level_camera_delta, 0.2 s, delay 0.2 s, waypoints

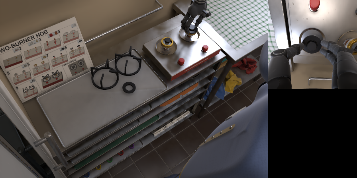R 377 1087 1105, 0 100 0, -83 0 -56, 53, tips 0 -38 177, 15 37 178, -15 37 178. Base. Camera 1229, 4 85 53, 100 -4 0

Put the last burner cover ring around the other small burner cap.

R500498500500500500502t500499500i500500500m500500500 B500500500
